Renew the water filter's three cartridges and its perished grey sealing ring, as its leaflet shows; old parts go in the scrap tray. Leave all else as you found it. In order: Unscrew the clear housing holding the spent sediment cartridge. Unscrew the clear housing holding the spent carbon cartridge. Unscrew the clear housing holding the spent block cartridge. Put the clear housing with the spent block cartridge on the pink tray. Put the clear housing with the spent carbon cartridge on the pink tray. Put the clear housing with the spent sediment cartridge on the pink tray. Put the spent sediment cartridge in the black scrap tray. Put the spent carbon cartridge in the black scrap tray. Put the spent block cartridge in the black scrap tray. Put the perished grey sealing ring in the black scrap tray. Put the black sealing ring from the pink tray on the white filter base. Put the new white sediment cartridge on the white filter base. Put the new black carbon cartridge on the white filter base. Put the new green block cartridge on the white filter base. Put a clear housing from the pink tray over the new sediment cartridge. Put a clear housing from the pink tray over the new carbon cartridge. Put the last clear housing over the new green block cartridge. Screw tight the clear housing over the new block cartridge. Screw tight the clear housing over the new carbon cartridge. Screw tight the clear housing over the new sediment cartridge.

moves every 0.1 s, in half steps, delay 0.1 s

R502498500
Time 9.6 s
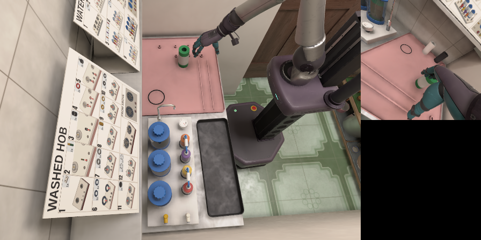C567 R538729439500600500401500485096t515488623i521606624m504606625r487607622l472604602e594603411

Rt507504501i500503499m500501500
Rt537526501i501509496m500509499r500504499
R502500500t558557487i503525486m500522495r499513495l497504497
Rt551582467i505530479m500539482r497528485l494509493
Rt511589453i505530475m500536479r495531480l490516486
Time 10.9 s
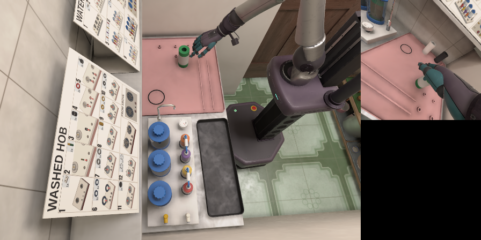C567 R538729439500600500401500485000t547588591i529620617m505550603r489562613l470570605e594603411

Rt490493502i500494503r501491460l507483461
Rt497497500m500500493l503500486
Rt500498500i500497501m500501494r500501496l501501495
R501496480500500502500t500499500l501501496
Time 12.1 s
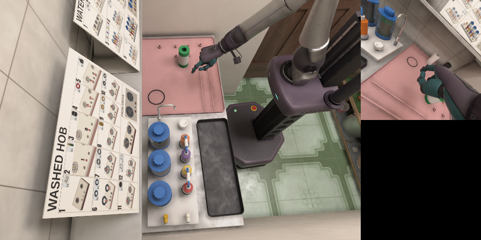C567 R534725408492600499401492487000t533578595i529610621m505540564r490538559l478537554e603598397

R489482369498504510500
R485482369
R483480371
R479478371498502500500
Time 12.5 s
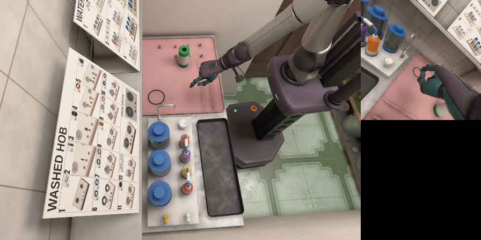C567 R532722388487599499401487489000t533578595i529610621m505540564r490538559l478537554e606597388

R477476373496502494500
R475474371496502490500
R473472371496502490500
R473472371496502490500
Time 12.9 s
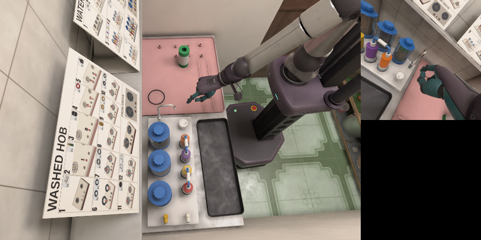C567 R528719366490599498401490490000t533578595i529610621m505540564r490538559l478537554e610598377

R473472371496502492500
R473472373496502492500
R473472373496502492500
R473472375496502492500e505530436
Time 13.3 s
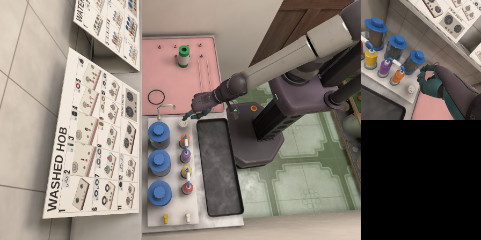C567 R523714343496600496400495491000t533578595i529610621m505540564r490538559l478537554e615602362

R473472375496502492500
R473474375496502492500
R473474375496502492500
R473476373496502492500
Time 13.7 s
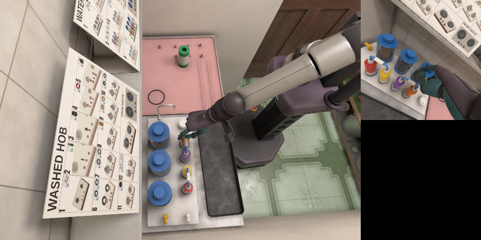C567 R519710321501600494400500493000t533578595i529610621m505540564r490538559l478537554e615607351

R473474375496502492500
R473476375496502492500
R473476377494502492500
R477490387494502492500
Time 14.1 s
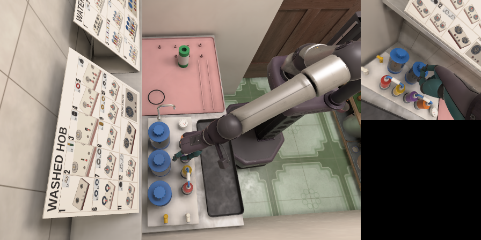C567 R513705296507600492400506494000t533578595i529610621m505540564r490538559l478537554e610618339

R482514407496502492500
R489538437
R493552468
R498544490
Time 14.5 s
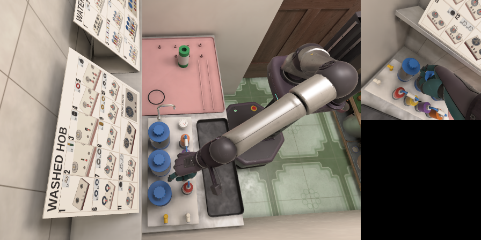C567 R510708281511599491401511495000t533578595i529610621m505540564r490538559l478537554e604627333

R500526502
hold
hold
hold
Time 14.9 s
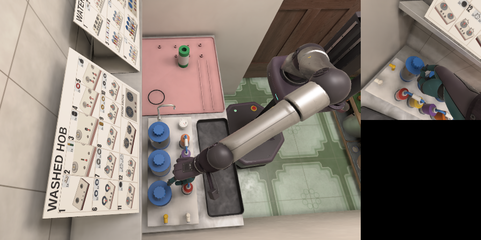C567 R510713280511599491401510495000t533578595i529610621m505540564r490538559l478537554e604628332

hold
hold
R504496504
R504494504
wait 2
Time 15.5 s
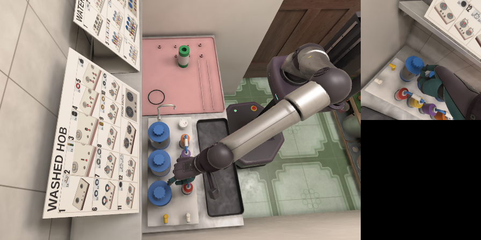C567 R510713280511599490401510495000t533578595i529610621m505540564r490538559l478537554e604628332

hold
R496512502
R492526504
R490536504498500500500
R490536504
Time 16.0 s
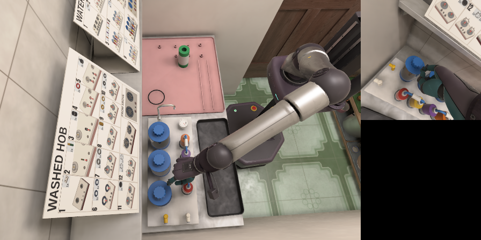C567 R510715280511599490401510495000t533578595i529610621m505540564r490538559l478537554e603629332

R494524504
hold
hold
hold
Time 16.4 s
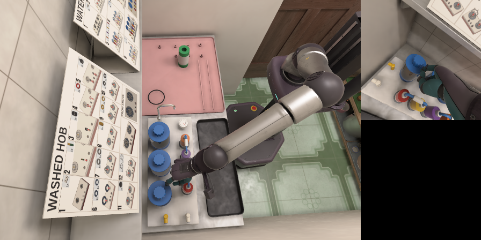C567 R508720281511599490401510495000t533578595i529610621m505540564r490538559l478537554e601631331

R502500502
R502508502
R502516502
R502522502
R496522504
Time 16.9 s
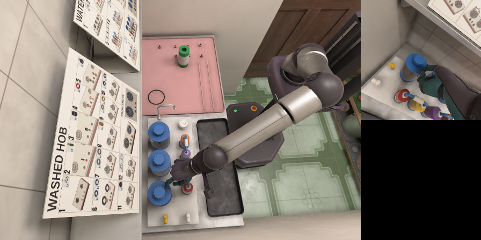C567 R508721281511599490401510495000t533578595i529610621m505540564r490538559l478537554e601632331

R466518509
R434516509
R416512487
R424510455
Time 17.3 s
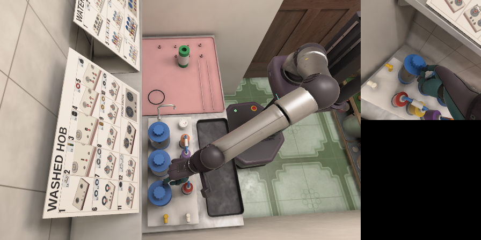C567 R503722281508599489400508495000t533578595i527609622m505540564r490538559l478537554e597635331

R461508426
R503508418
R549510432
R582508457i500497501
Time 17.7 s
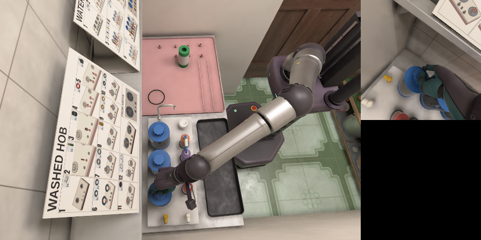C567 R494722271509599489400508495000t533578595i529612620m505540564r490538559l478537554e588647329

R594506502
R584504545i499494503
R547506582i497493503
R504508596i496492503
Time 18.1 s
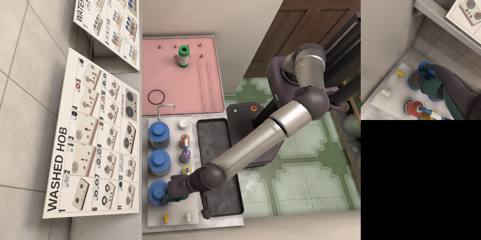C567 R507723268509599489400508495000t533578594i532616618m505540564r490538559l478537554e598640326

R459508582i495491504
R424512557i493493503
R414514506i494496502
R419518465i494502500
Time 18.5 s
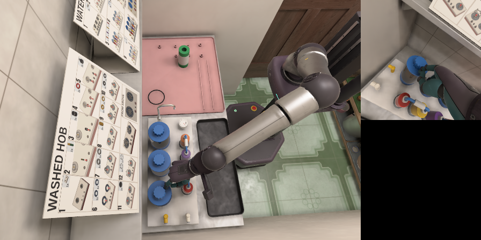C567 R502721280508599488400507494000t533578594i530596625m505540564r490538559l478537554e594636332

R459518428i496505499
R504516414i498504499
R553512428i499503499
R584510455i502502500
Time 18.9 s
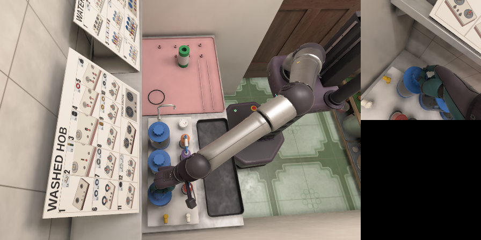C567 R494721270508599489400507495000t533578594i524610621m505540564r490538559l478537554e589647328

R596506502
R588504548i500492503
R547506584i499494503
R504508596i497493503
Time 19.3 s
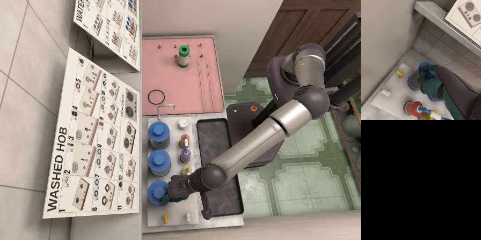C567 R507722267509599489401508494000t533578594i530616619m505540564r490538559l478537554e598640327

R457510582i496493503
R424512555
R412514508i495498500
R419516465i496506498
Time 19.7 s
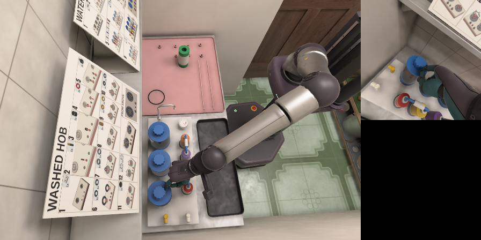C567 R502720281508599488400507494000t533578594i529602624m505540564r490538559l478537554e594636332

R461514428
R505512416i499503499
R551512432
R582508459i500499501
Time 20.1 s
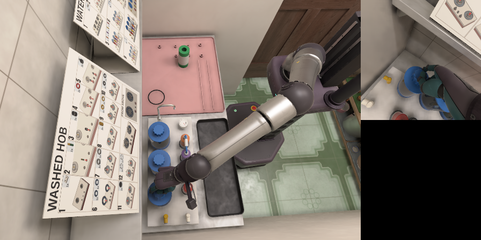C567 R494721270508599489400508495000t533578594i525612620m505540564r490538559l478537554e589647329

R594506504i500497502
R586504548i500494503
R547506584i498493503
R508508596i497492503
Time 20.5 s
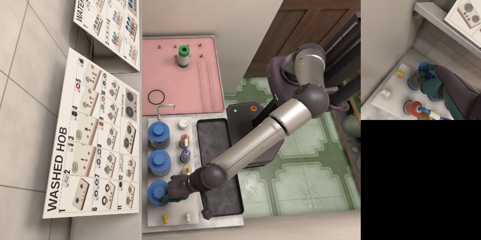C567 R508721269509599489401508494000t533578594i531616619m505540564r490538559l478537554e600636329

R489510576i495492504
R490512548i495493503
Ri494494503
Ri494494502
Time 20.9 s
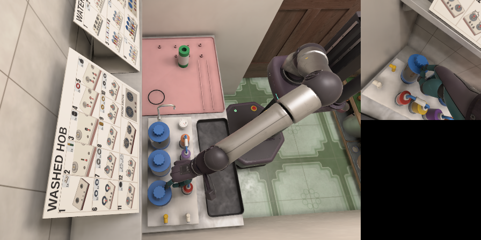C567 R507720279508599488400507494000t533578594i532611621m505540564r490538559l478537554e599631332

hold
Ri493493502
R504496510
R506466512i492493503
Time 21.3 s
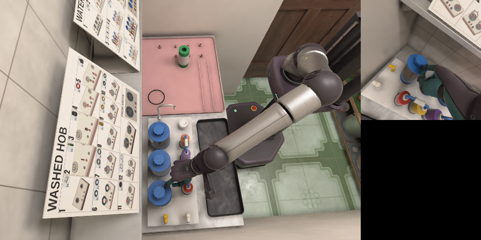C567 R507720279508599488400507494000t533578594i532611621m505540564r490538559l478537554e600631332

R507430516i492492503
R507398520i497497501
R507394536i503504498
R504412558i505506498
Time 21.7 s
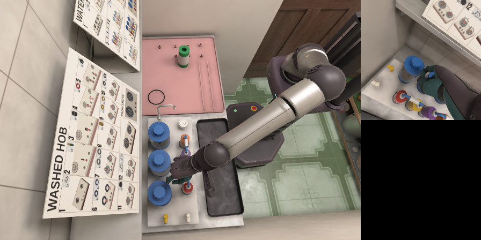C567 R508709282510599489401510495000t533578594i524604623m505540564r490538559l478537554e602624337

R501456576
R497506582
R497552570
R498582550
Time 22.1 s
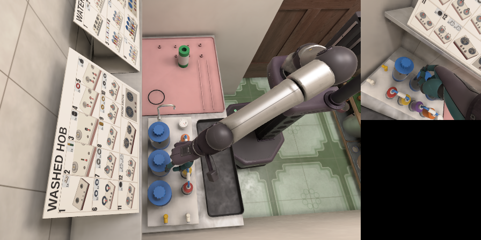C567 R508702292511599489401510495000t533578594i528610622m505540564r490538559l478537554e603618343

R499586528
R501576514
R502552506
R502528504
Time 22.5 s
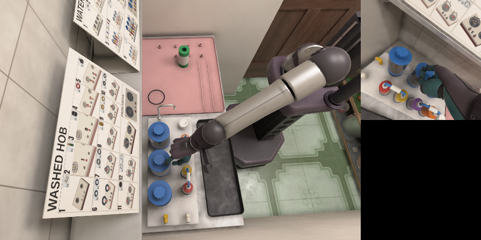C567 R507716298511599490401511495000t533578594i528610622m505540564r490538559l478537554e600620342

R502510504500500500500
hold
hold
R502498502
R502508502
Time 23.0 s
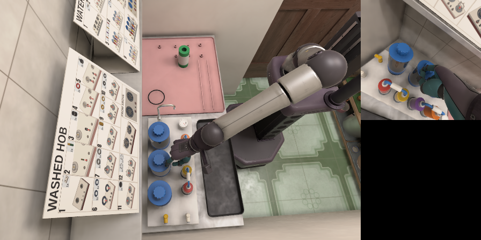C567 R507720299511599490401511495000t533578594i528610622m505540564r490538559l478537554e599621341

R500518502
R500524502
R502522508
R507518536
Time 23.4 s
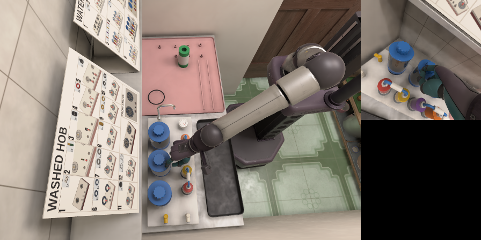C567 R507722299510599489401510495000t533578594i528609622m505540564r490538559l478537554e598623341

R507514570
R484510589
R456506586i497497501
R428508555i493499501
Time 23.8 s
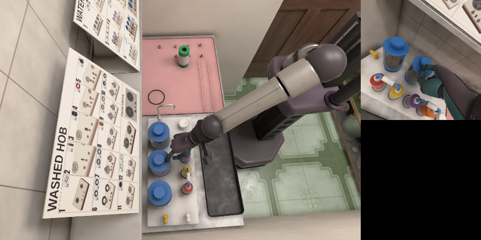C567 R506722307509599489401508493000t533578594i534608622m505540564r490538559l478537554e597619345

R411512512i493504499
R423512463i494505498
R453510432i496504498
R499510422
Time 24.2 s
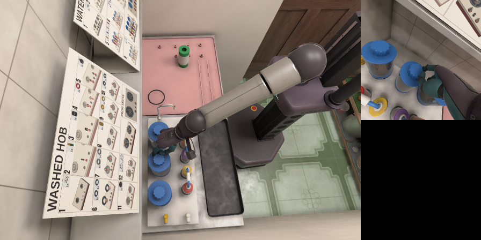C567 R493722308509599489400508494000t533578594i528609621m505540564r490538559l478537554e588624347

R539510426
R574510455
R592506490i500497502
R587504538i500493504
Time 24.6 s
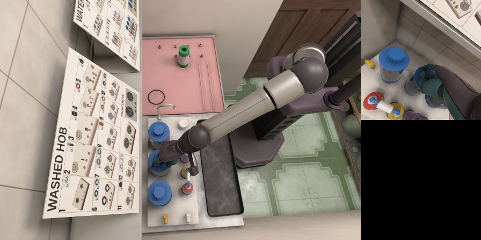C567 R498723297509599489400509495000t533578594i527619617m505540564r490538559l478537554e591628341

R563504575i498490505
R516506595
R472510593
R435512565i495495502
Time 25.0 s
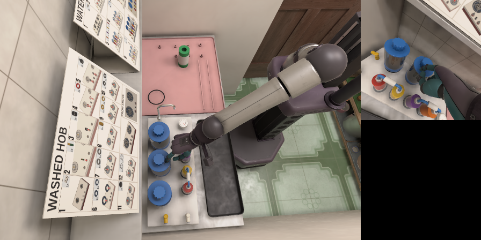C567 R506721308508599489401508493000t533578594i532608622m505540564r490538559l478537554e596618347

R415514527i495498501
R419514477i495501500
R442512442i496502500
R487512421i496502500
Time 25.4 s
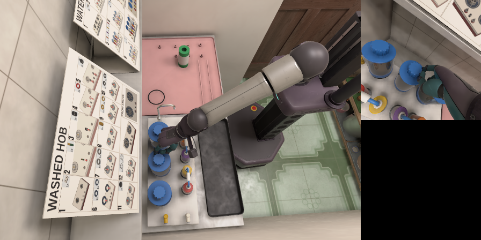C567 R492721308508599489400507494000t533578594i528607623m505540564r490538559l478537554e587625347

R527512421
R566512443i499501500
R591508472i501496501
R593506522
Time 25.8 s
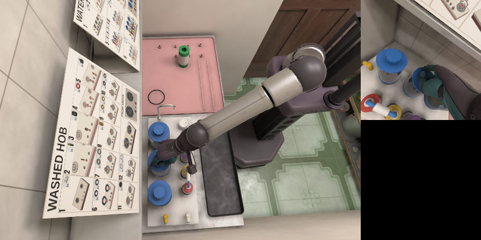C567 R496722297509599489400508495000t533578594i527618618m505540564r490538559l478537554e589628342

R575506563i498490504
R530508589
R488510596i496492503
R445510574i495493502
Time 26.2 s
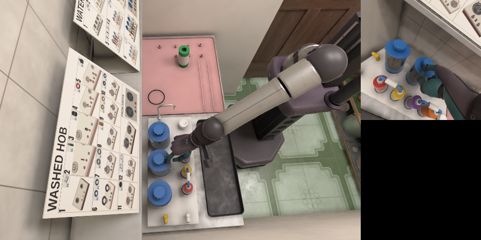C567 R507721305508599489401508493000t533578594i532610621m505540564r490538559l478537554e597619344

R420514543
R416514495i495500500
R432514453i496504499
R473512427i496502500
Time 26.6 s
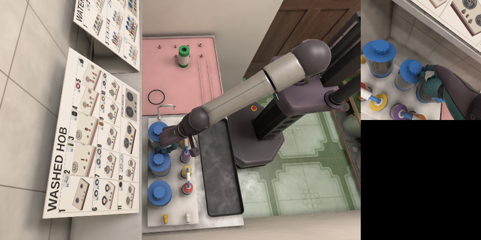C567 R494720310508599489400507494000t533578594i528605622m505540564r490538559l478537554e589621349

R513512416i498502500
R555512434i499502500
R580510457i499499501
R571508483i500495502
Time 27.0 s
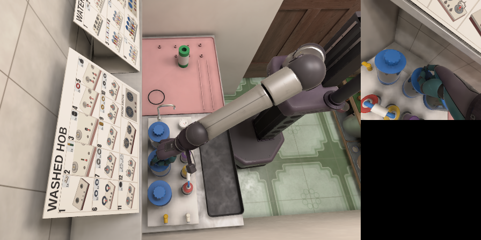C567 R497721297509599489400508495000t533578594i526617618m505540564r490538559l478537554e591626341

R546506498i500493503
Ri500492503
R508506504i501492503
Ri500491504
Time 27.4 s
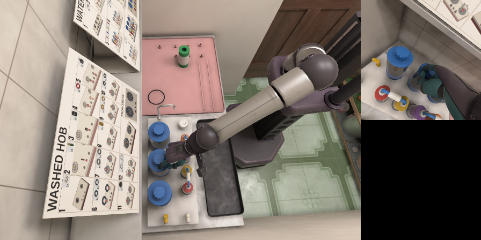C567 R502721296509599489400508495000t533578594i528616619m505540564r490538559l478537554e594625341

Ri500491504
R504482500i500490504
R506452498i499488504
R508418500502502496500i499489504
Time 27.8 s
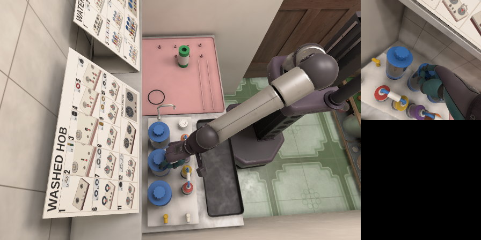C567 R502720296510599490401509495000t533578594i529609622m505540564r490538559l478537554e595624341

R508388512500510498500i500499500
R509392532500520500500i501505498
R508412554500532500500i501506498
R509446570500540500500
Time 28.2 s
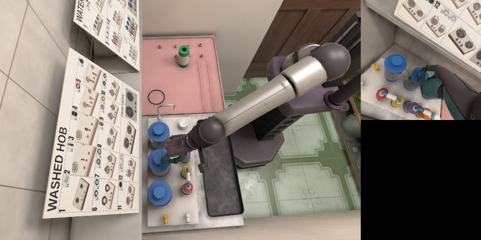C567 R503701300509599489401510505000t533578594i529608622m505540564r490538559l478537554e601617345

R509476578500544498500
R509504582500546498500i500501500
R509532584500546500500
R509562574502542500500
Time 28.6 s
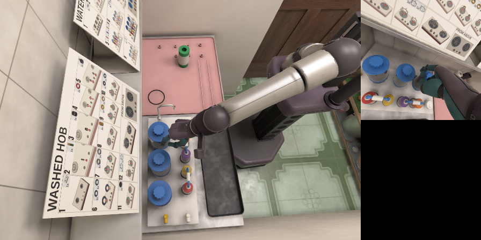C567 R504699312507599486405511528000t533578594i529610622m505540564r490538559l478537554e605615345

R508588558502532500500
R504596538502520500500
R503588520
R502560510
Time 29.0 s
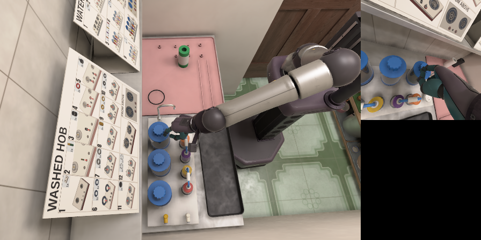C567 R505715321505599486411510545000t533578594i529610622m505540564r490538559l478537554e604620339

R502532504
hold
hold
hold
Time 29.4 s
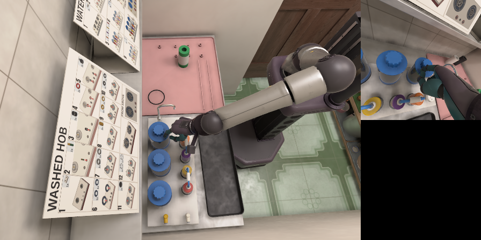C567 R505720321505599486411510545000t533578594i529610622m505540564r490538559l478537554e603622338

R502500502
R504508502
R506514502498500500500
R506520502
R504518508
R507514536
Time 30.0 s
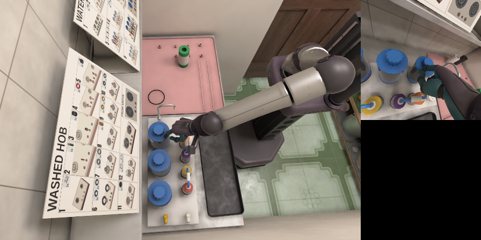C567 R505722321504599485411511545000t533578594i529610622m505540564r490538559l478537554e603623337

R509512568
R488510590
R458508588i497501499
R428508553i497501499
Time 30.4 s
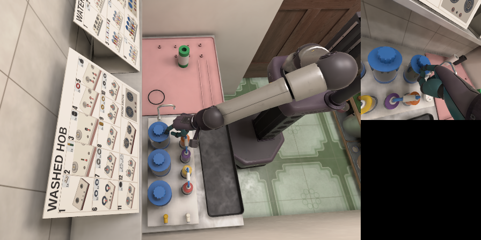C567 R506722328503599485411509544000t533578594i532609622m505540564r490538559l478537554e603620340

R411510514i497505498
R421508465i497506498
R451506432i498503499
R497506418i498501500
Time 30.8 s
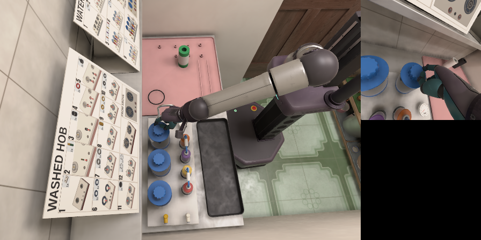C567 R493722333502599486411509545000t533578594i529610621m505540564r490538559l478537554e593624343

R537506421
R572504449i501499501
R593502486i500493503
R587504536i498491504
